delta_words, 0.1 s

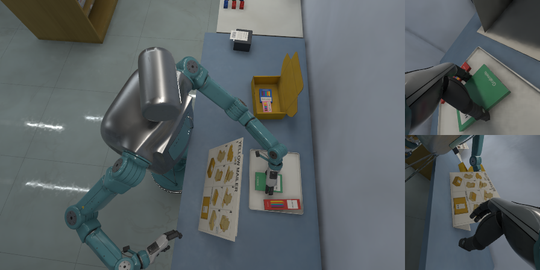R -160 1013 -112, 47 88 -2, 64 -32 70, 58, tips 15 10 124, 21 83 125, 4 83 125. L 310 1122 159, 10 99 -2, 10 0 99, 91, tips 15 4 125, 21 -102 125, 4 -102 126. Base. Camera 1920, -3 93 35, 100 3 0

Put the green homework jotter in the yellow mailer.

R right 0t500500500m500500500 L up 3 tipaway 0 close 15t501482502i499514503m500504500
